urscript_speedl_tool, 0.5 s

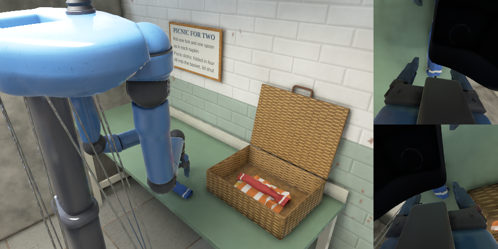R -64 873 1105, 1 100 0, 82 0 57, 83. L -133 873 1204, 0 100 0, -82 0 -57, 83. Base. Camera 1772, -1 47 88, 100 3 0

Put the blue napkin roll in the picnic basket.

speedl(in_tool([0.005, -0.006, 0.104, 0.01, 0.00, 0.00]), a=5) # right
rq_move(30) # right
speedl(in_tool([-0.005, 0.005, 0.104, 0.00, 0.00, 0.00]), a=5) # left
rq_move(30) # left
set_base([0.000, 0.000, 0.000])
